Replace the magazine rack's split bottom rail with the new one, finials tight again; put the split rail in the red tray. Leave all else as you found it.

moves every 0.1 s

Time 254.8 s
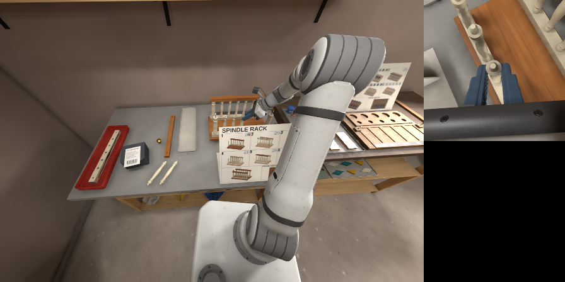C552 R545636397443580519531499595017e557531316

hold
hold
R500494500
R500484500
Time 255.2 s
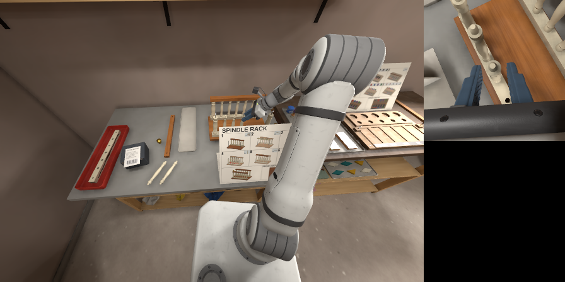C552 R545635397443580519531499595030e557531316

R500474500
R500466500
R495464498500499499500
R487467494500498498500
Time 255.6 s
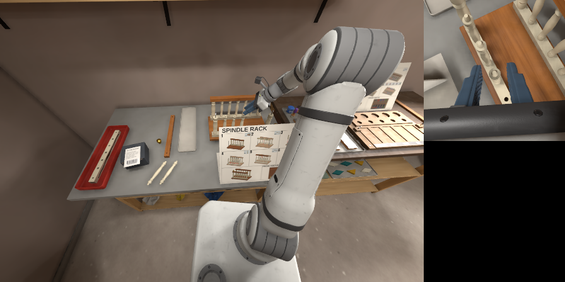C552 R544622397443580519531499595030e555526309

R473475488498496495500
R458485480497491490500
R449495474497486485500
R447503471497483482500
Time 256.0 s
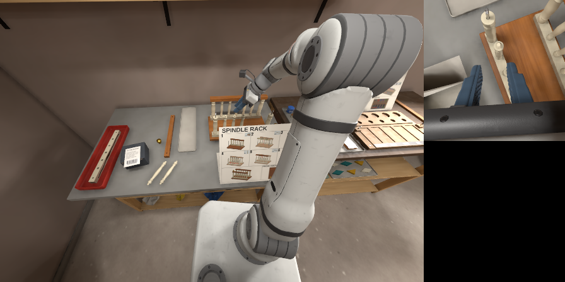C552 R528614389454588510518498598030e545521300

R449509470498481479500
R450514469499480478500
R452517468501480478500
R454518469502480478500
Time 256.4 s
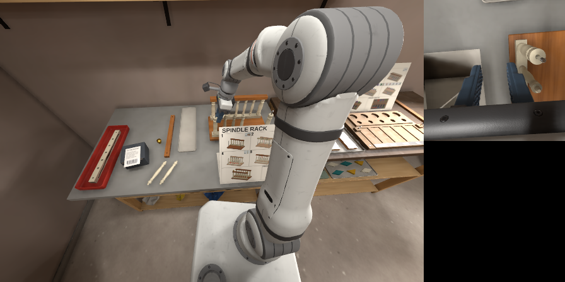C552 R506620376484599500488498599030e533519295

R455520469504480479500
R456522469506480479500
R458523468508480480500
R458524468509480481500
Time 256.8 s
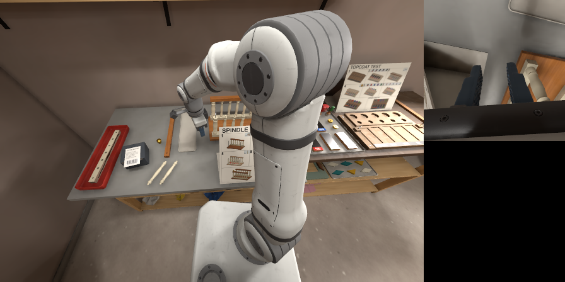C552 R486629362515598508459499591030e520520292

R458525469510480481500
R459526469512480482500
R460526469513480483500
R460526468515481484500
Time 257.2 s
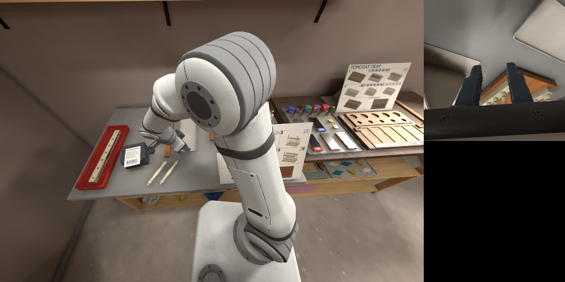C552 R468641348536587533433499574030e502525289

R459527469516481485500
R459528468517480487500
R460527468516482489500
R461527467513486492500
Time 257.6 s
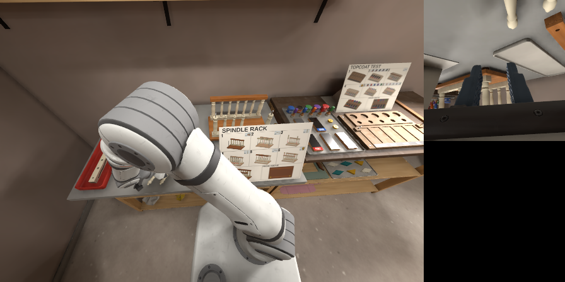C552 R450653334538567563415499552030e479537281

R465526471509490495500
R474521477504495498500
R484513485501498499500
R494506493500499500500
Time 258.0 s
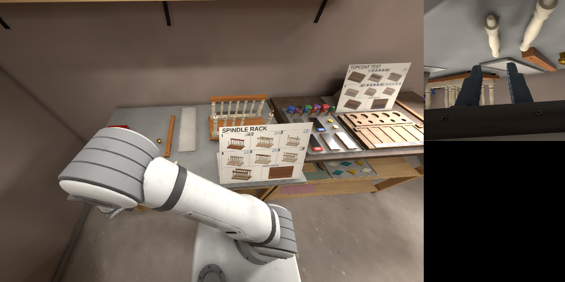C552 R438661324535560572410499544030e466548273

R499501499
hold
hold
R500511500
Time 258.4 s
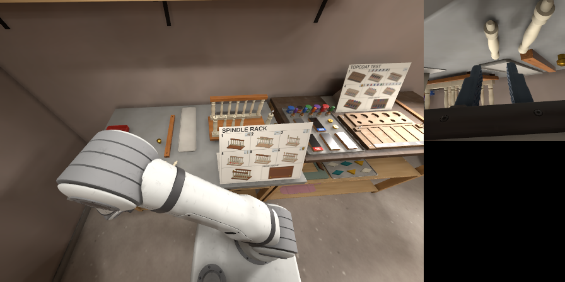C552 R437662323534560572410499543030e466548273

R500522500
R500527501
R501524501
R501516500
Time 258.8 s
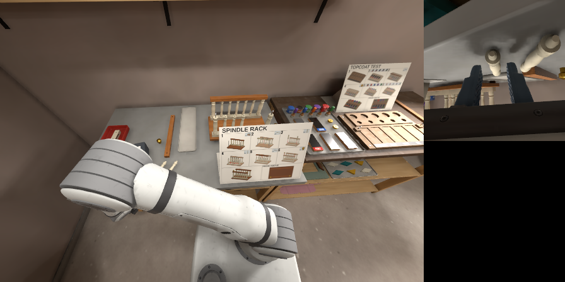C552 R438672323535560572410499543030e461555274

R500508500
R500503500
hold
hold
R500500500500500500470
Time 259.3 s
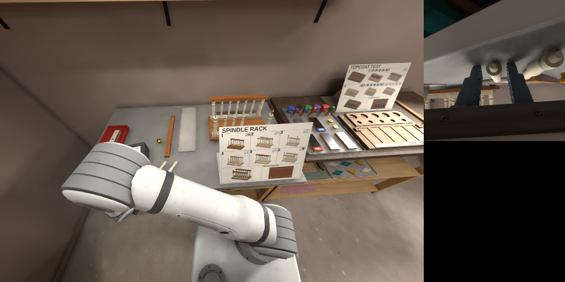C552 R438675324534560572410499543030e459557274

hold
hold
hold
hold
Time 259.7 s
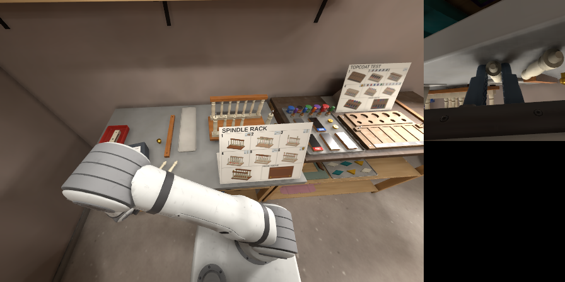C552 R438675324534560572410499543017e459557274

hold
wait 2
R500487500
R501474501
R506461507
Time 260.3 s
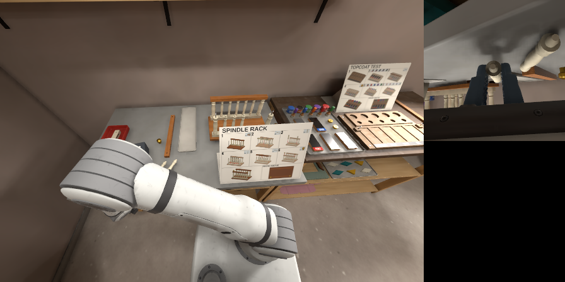C552 R438669324534560572410499543016e462553274

R512453515
R519451523
R526453528
R531457531
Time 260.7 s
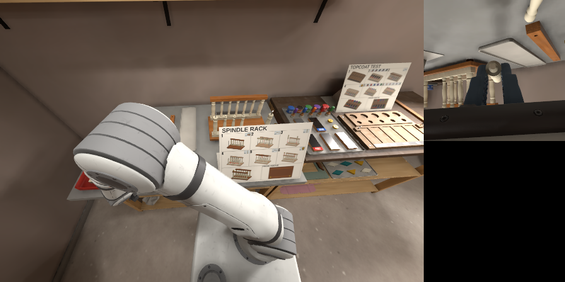C552 R445649333534560572410499543016e478537277

R535459531
R538461530
R540462529
R541464528
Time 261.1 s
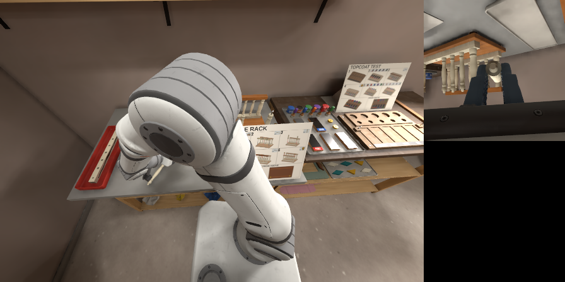C552 R462631346534560572410499543016e497525280

R543466528500501500500
R545468527
R546469526498503501500
R547472524492509504500
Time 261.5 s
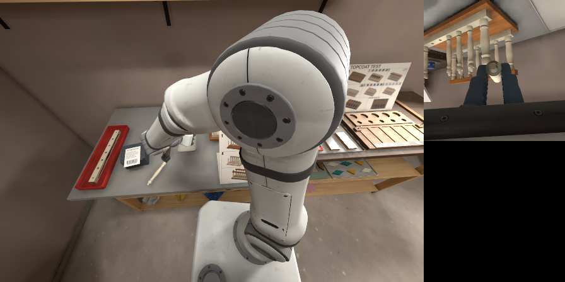C552 R481617358535561571411499545016e517518278

R548475523486515508500
R549478521482520513500
R550480520480524517500
R549482519480525519500
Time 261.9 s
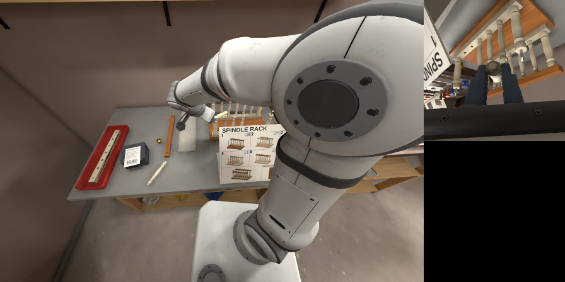C552 R503607368538583541428499569016e530515277

R548484520481525521500
R548487521484525523500
R548490522486525524500
R548494524489525525500
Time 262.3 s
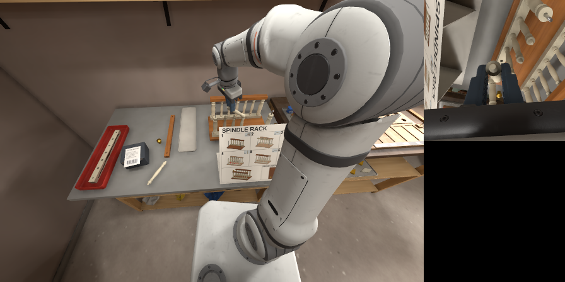C552 R525601377514599507459500591016e536517286

R547499526491525526500
R547506527494525528500
R545513528497525528500
R540523528499525528500
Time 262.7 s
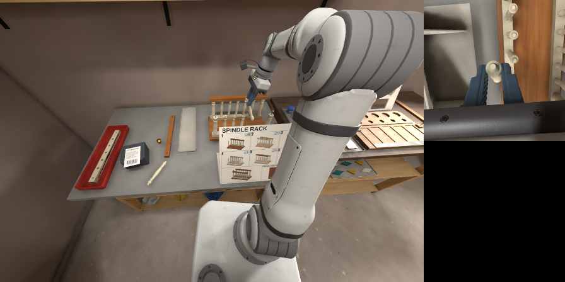C552 R546604389473596499496500600016e547522300

R533534526501524527500
R524544520503520522500
R515549513504515515500
R506543507502509508500
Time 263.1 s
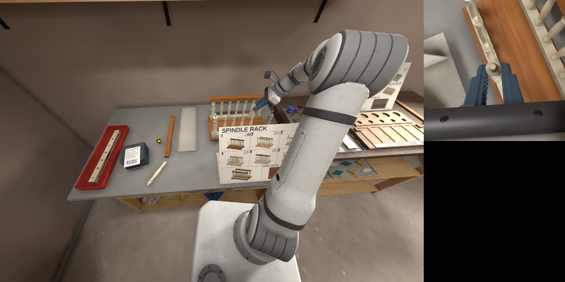C552 R557622398444582514525500597016e560529312

R501532502
R500517500
R500505499
hold
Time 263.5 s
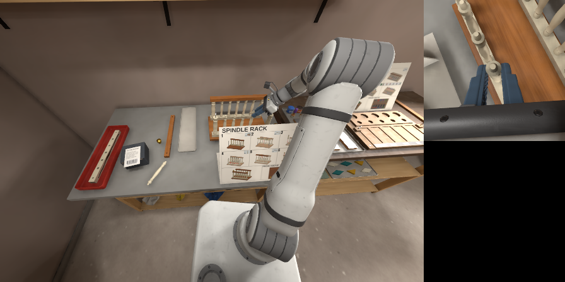C552 R558631398443581516528501596016e562532316

hold
R499500500
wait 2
R499500500
hold
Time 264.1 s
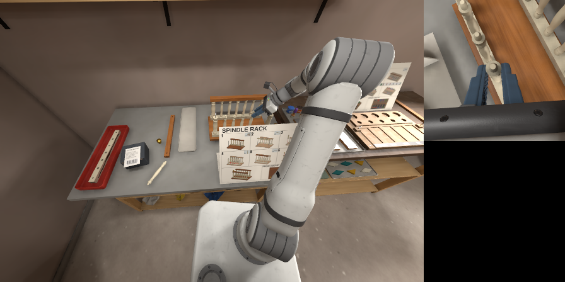C552 R557631398443581516528501596016e562532316

hold
hold
R500501499501500500500
R500503499
R501505499
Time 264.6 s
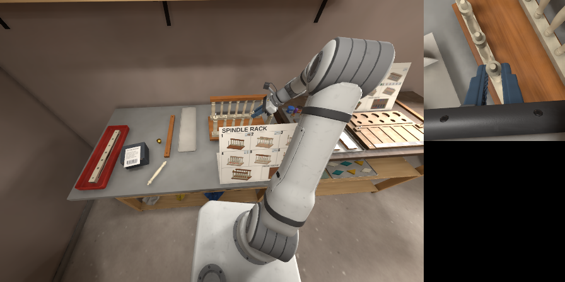C552 R557631398443580517528500596016e562532316

R501506500
R500505500
R500505500
R500505500
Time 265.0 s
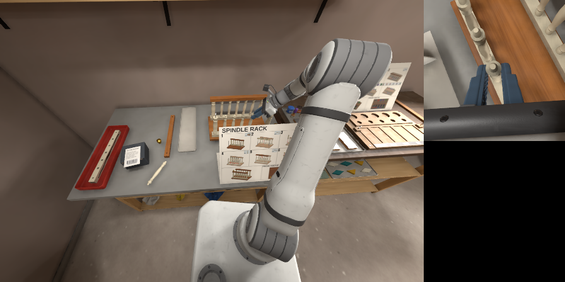C552 R557634398443581517528500596016e562533317

R500505500
R500505499
R500504499
hold
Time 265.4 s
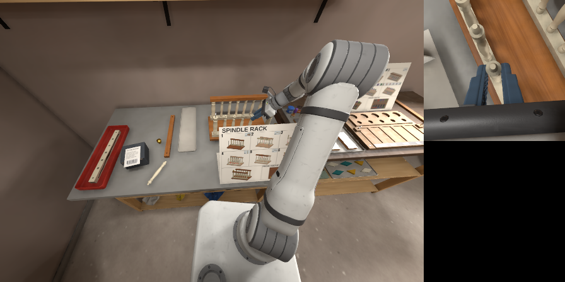C552 R557636398443580517528500596016e563534318

hold
R500501500500500500514
hold
hold
hold
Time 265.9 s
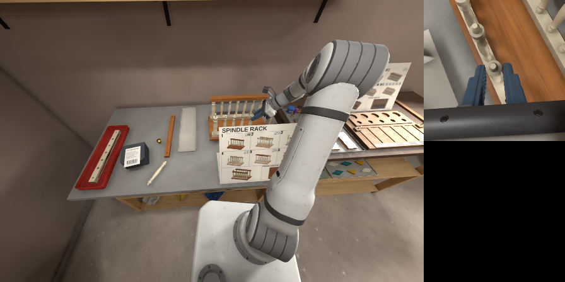C552 R557636398443580517528500596025e563534318

hold
hold
R500496500
R500486500
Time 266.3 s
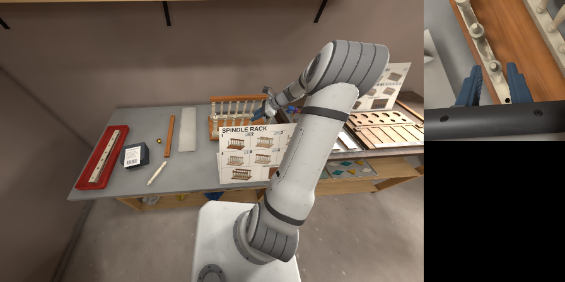C552 R557636398443580517528500596030e563534318

R500475500
R500467500
R497465499
R488469496499499499500
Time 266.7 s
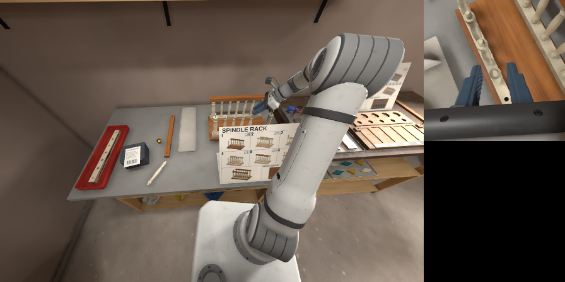C552 R557623398443580517528500596030e560529312

R475475492499497497500
R460484487499494494500
R449492482498491490500
R445500478497487486500
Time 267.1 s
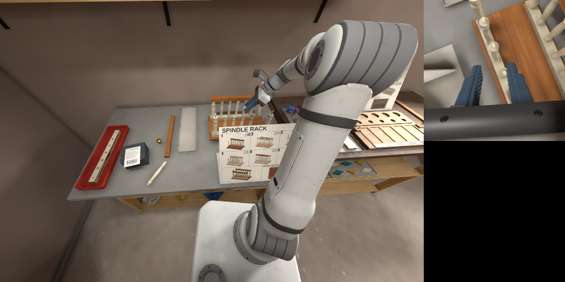C552 R541615393450586511520499598030e551524305

R446505475498485484500
R448508474499484482500
R449510474499483481500
R450513473500483482500
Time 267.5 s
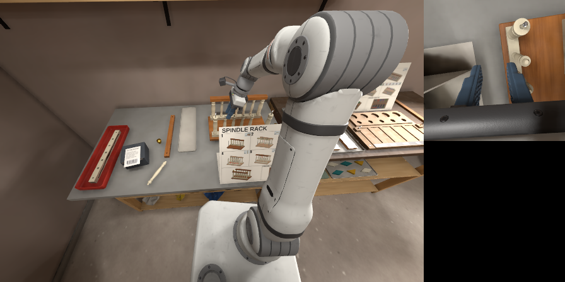C552 R518619382474596499496500600030e538521299

R451515473502483482500
R452515472504483482500
R452516472505484482500
R453517472505484483500
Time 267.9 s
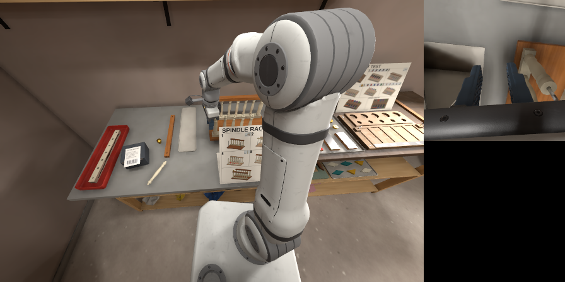C552 R496625370501600501471499596030e527520295

R454518471506483483500
R455519471508483483500
R455520471509483484500
R455520472510484485500
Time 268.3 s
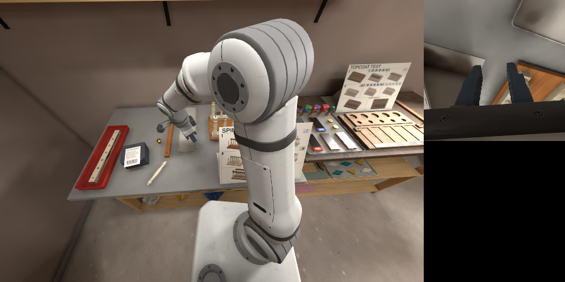C552 R476634357525595516447499585030e512523292

R455520472510484486500
R455520471511483486500
R455521471513483487500
R455521471514484488500
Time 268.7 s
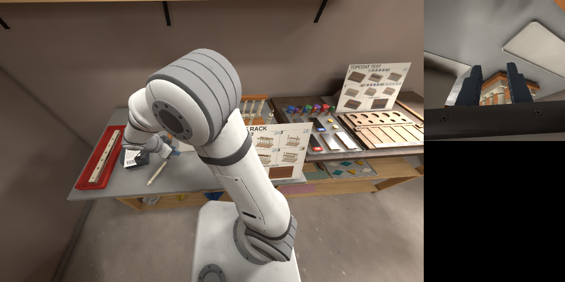C552 R455643344538583540428499569030e493530288

R455521472514484489500
R454522472514484490500
R455523471513486491500
R456524471510489494500
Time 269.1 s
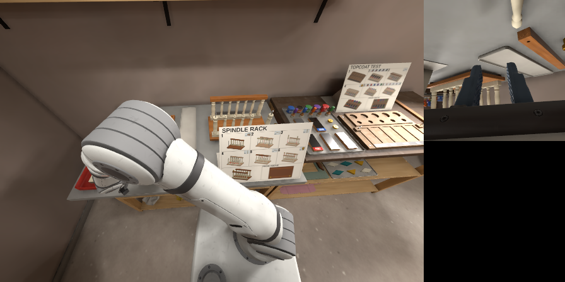C552 R435652332537566565414499550030e472543278

R462524475507492497500
R472521482504496498500
R483516489
R493508495
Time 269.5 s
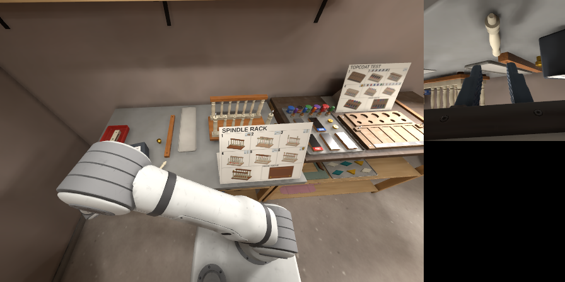C552 R423662323535560572410499544030e461554272

hold
hold
hold
hold
hold
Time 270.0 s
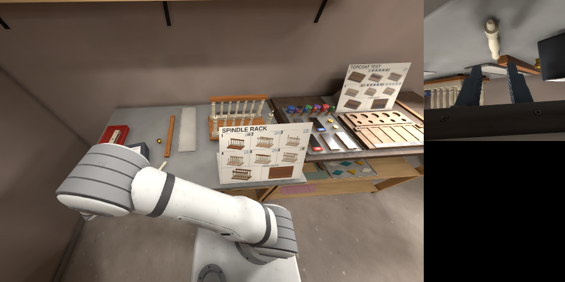C552 R422662323535560572410499544030e460555272

R500499500500499500500
hold
hold
R501500501
hold
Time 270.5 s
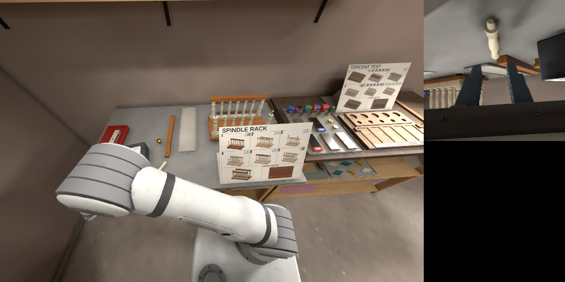C552 R422662323534560572410499543030e461554272

R500500500
R500509500
R500520500
R500526500
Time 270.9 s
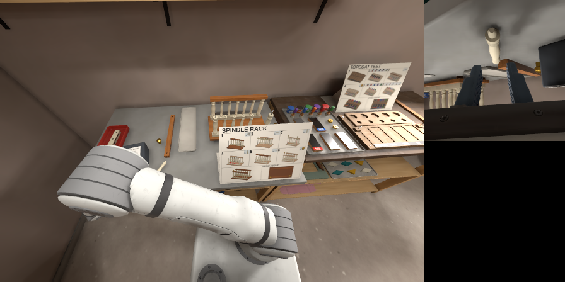C552 R422666323534560572410499543030e459557272

R500526500
R500519500
R500510500
hold
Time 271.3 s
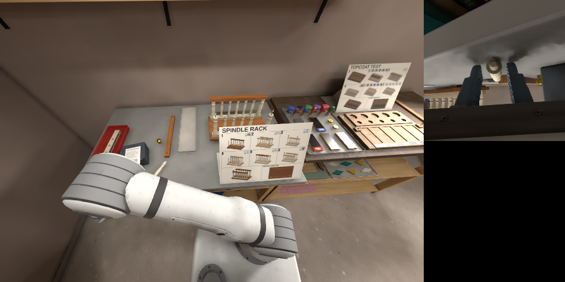C552 R422674323534560572410499543030e455563273

hold
R500500500500501500470
hold
hold
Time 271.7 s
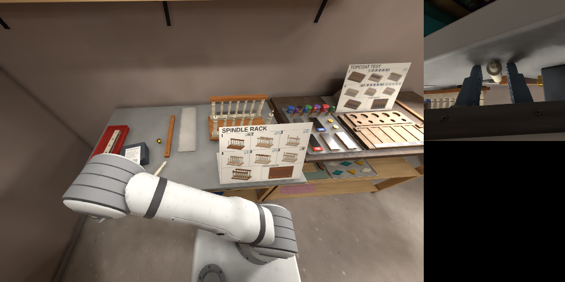C552 R422675323535560572410499544028e455563273

hold
hold
hold
hold
hold
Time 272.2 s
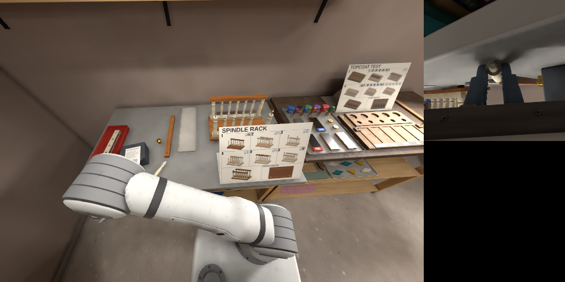C552 R422675323535560572410499544016e455563273

R500487500
R502474501
R508465505
R515461511
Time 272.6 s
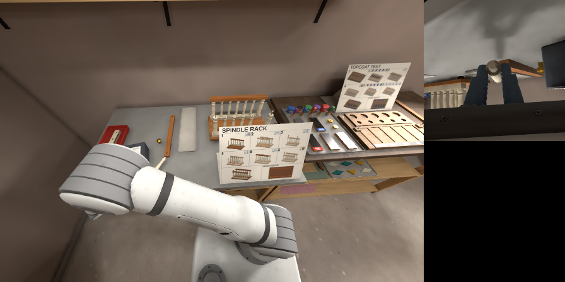C552 R424663324535560572410499544016e460556273

R524457517500500500500
R533456521
R538456523
R540458523
